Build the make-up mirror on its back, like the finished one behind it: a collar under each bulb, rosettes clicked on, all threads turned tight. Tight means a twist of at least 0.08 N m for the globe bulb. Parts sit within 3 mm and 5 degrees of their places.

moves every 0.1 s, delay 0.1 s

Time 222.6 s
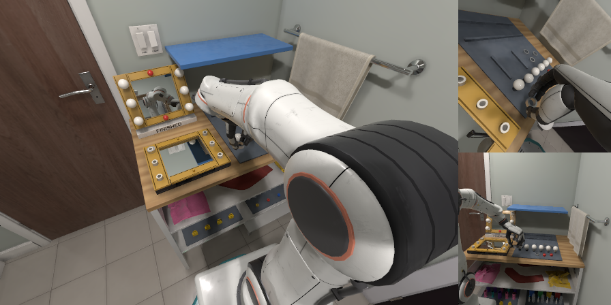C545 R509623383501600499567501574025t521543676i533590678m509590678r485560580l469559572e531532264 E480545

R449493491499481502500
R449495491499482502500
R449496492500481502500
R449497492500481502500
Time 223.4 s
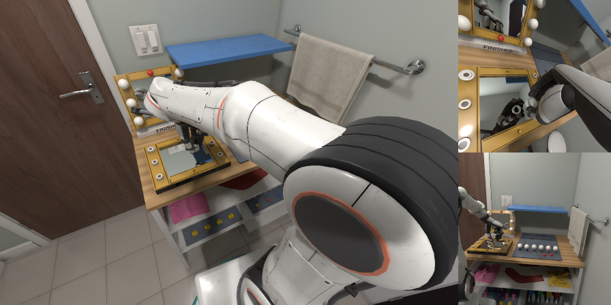C545 R467619375500600497521503598025t521543676i533590678m509590678r485560580l469559572e530532266 E480545

R450499490501482502500
R454501490501482502500
R461503491500484502500
R470505493500486502500
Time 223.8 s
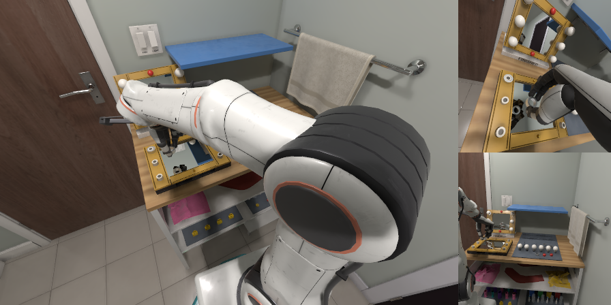C545 R443619370501600499490501599025t521543676i533590678m509590678r485560580l469559572e525532271 E480545

R480506496500490501500
R489506498500493501500
R494505499500495501500
R498503500
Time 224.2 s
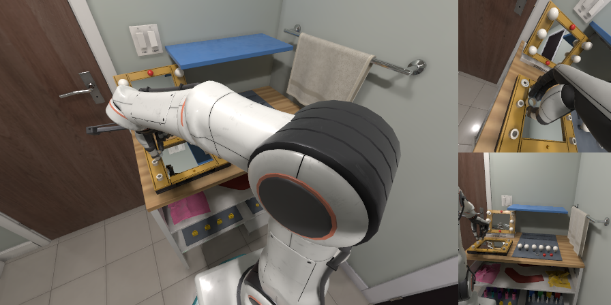C545 R435622369501600499476501597025t521543676i533590678m509590678r485560580l469559572e523532272 E480545

R500502500500499501500
hold
hold
hold
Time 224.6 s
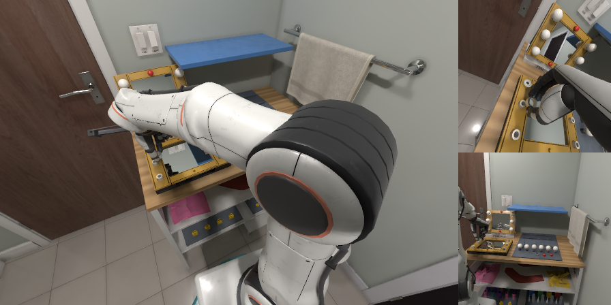C545 R434623369501600499474501596025t521543676i533590678m509590678r485560580l469559572e523532273 E480545

hold
hold
Rt500507499i500496499m500495498r500501499
hold
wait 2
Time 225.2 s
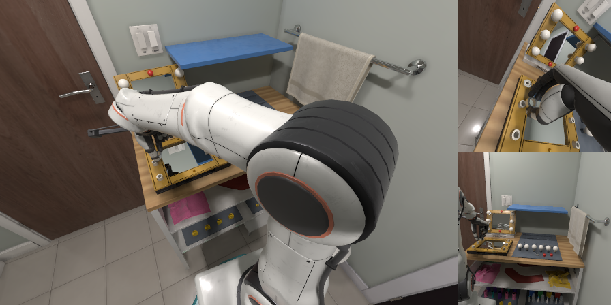C545 R434623369500600499474501596026t521542677i534589678m509589678r486561579l469559572e523532272 E480545

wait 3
R502498500
hold
R501499500
hold
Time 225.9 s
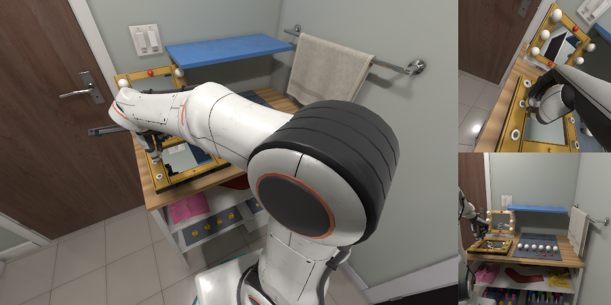C545 R435623369500600499474501596026t521542677i534589678m509589678r486561579l469559572e523532272 E480545

hold
R497501499497500499500
R492503499493500498500
R492506500491500498500
R494506500491500498500
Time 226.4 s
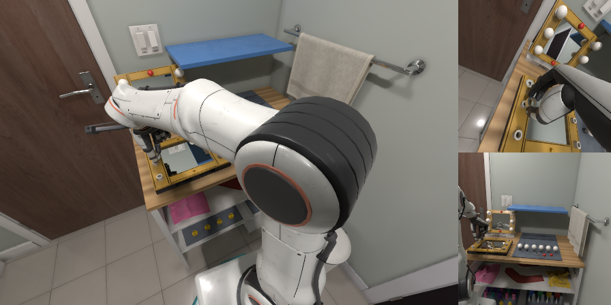C545 R432624368503600490474510596026t521542677i534589678m509589678r486561579l469559572e519533277 E480545

R497505500493500498500
R500504500495500499500
R501504500
R501504500
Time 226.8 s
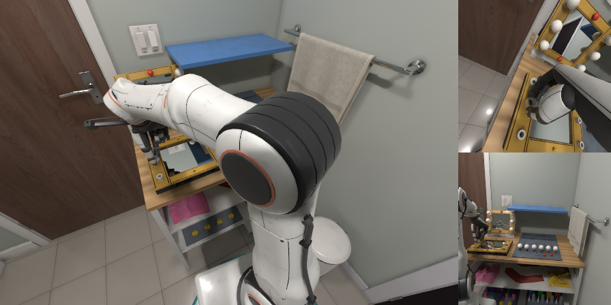C545 R431627368505598482474518595026t521542677i534589678m509589678r486561579l469559572e515534280 E480545

R502502499
R502500498
R502499498
R502500498502500501500
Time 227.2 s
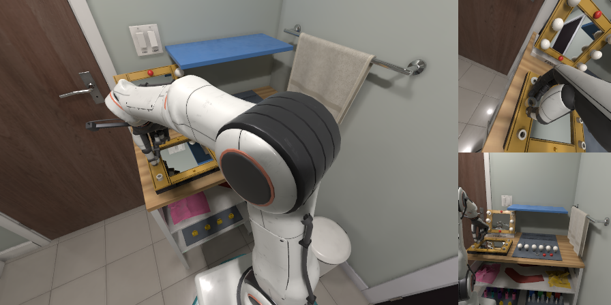C545 R431628368505598483474518595026t521542677i534589678m509589678r486561579l469559572e515534280 E480545

R502501497506500502500
R502501496509500502500
R502501496510500502500
R502502497509500502500
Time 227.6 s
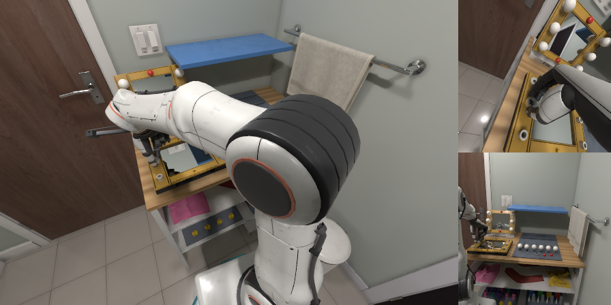C545 R431628367502600494474506596025t521542677i534589678m509589678r486561579l469559572e519533276 E480545

R502504498505500502500
R501505499502500501500
hold
hold
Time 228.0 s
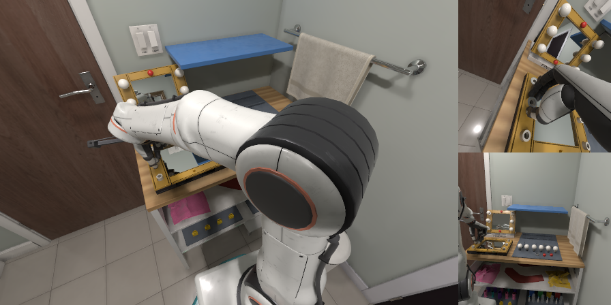C545 R431630367500600499474501597025t521542677i534589678m509589678r486561579l469559572e520533274 E480545

hold
Rt500504499i499498499m500498499
Rt500501500i500499500m500499500
Rt500499500i500501500m500501500
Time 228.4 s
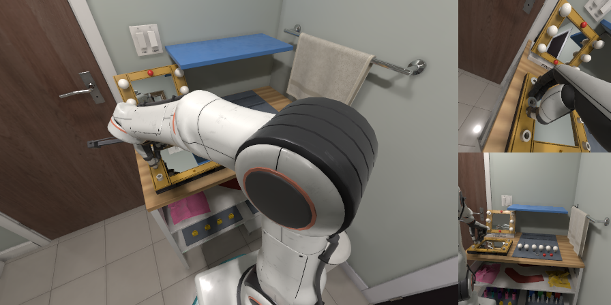C545 R431630367500600499474501596026t521542677i534590677m509589678r486561579l469559572e520533274 E480545

Rt500498500i500502500m500502500
Rt500498500i500503500m500503500
Rt500497500i500503500m500503500
Rt500497500i500503500m500503500r500499502l500499502
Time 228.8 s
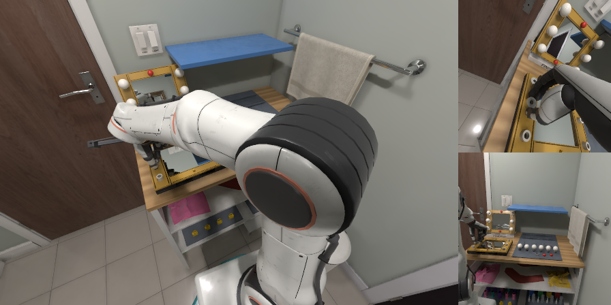C545 R431630367500600499474501597032t521539677i534593678m509593678r486561579l469559572e520533274 E480545

Rr500498506l500498505
Rm500502500r500498505
Rt501500499m500501500r500498509l501498507
Rl501500505
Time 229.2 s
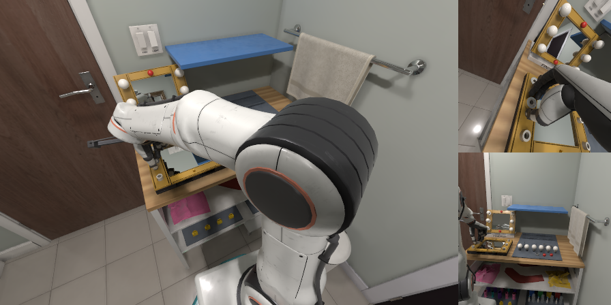C545 R431630367500600499474501596036t520537677i534594678m509595678r486559585l469557577e520533274 E480545

Rr500499506l500501504
Rr500500503l501500502
Rr500500503l501500502
hold
R501497500t500498500i500503500m500502500l500499501
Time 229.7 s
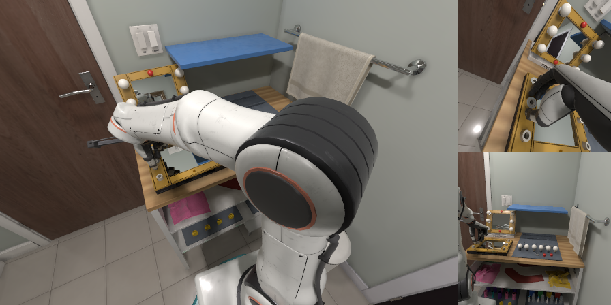C545 R431630367500600499474501596036t521537676i534594678m509595678r486557593l470557583e520533274 E480545

R502491500500502500500l500499501
R503488500499504501500
R504491500499505501500l501499501
R506494501499508501500
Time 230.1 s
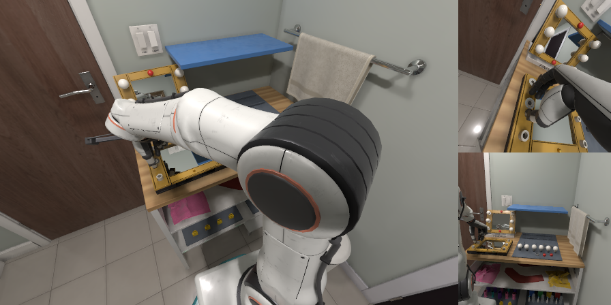C545 R432627367499600498478501597040t521535676i534597678m509597678r486557594l469556584e521532274 E480545

R508493502498512501500
R512492503498515501500
R515492504498517502500
R517493505497518502500
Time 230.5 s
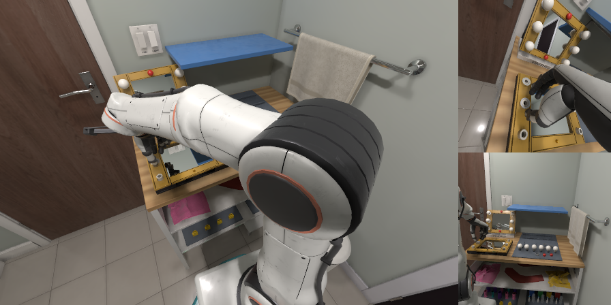C545 R435624368497600497494503600040t521536676i534597678m509597678r486557594l470555585e521532274 E480545

R519493506497519501500
R519495506498519501500
R520496506498519501500
R521497506498518501500
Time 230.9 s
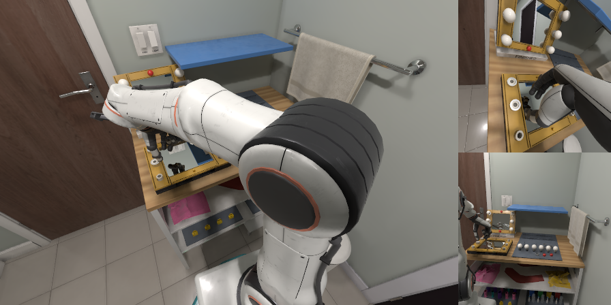C545 R442622370492600494522507597040t521536676i534597678m509597678r486557594l470555585e521533274 E480545

R522497506498518501500
R523498506498519500500
R523498507498519500500
R522498507498519501500
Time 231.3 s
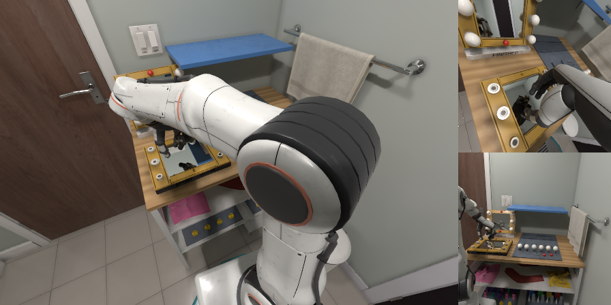C545 R451621373488599494548511587040t521536676i534597678m509597678r486557594l470555585e520533275 E480545

R523499506498519501500
R523499505499519500500
R523499505499519500500
R522499506498518500500
